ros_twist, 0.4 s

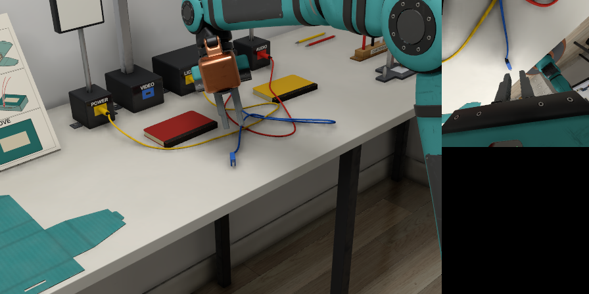R 687 -5 78, -49 11 -86, -54 -82 20, 19. Camera -158 626 600, 72 -51 -48, -59 -80 -3

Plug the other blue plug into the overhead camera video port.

twist: {linear: {x: -0.015, y: 0.047, z: -0.072}, angular: {x: -0.36, y: 0.24, z: 0.00}}
gripper: {position: 0.019}
